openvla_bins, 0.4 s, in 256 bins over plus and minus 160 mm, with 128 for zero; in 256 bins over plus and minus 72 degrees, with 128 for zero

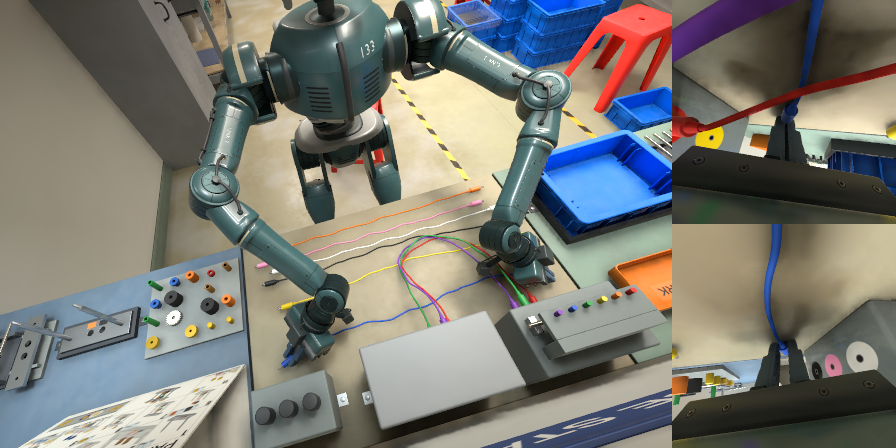R -100 300 690, -45 78 43, 59 62 -52, 13. L 494 122 711, 77 46 43, 19 -83 53, 2. Base. Camera 1538, -14 -55 -82

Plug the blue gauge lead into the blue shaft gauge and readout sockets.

129 114 137 131 138 142 0 131 115 137 125 118 113 53 128 128 128
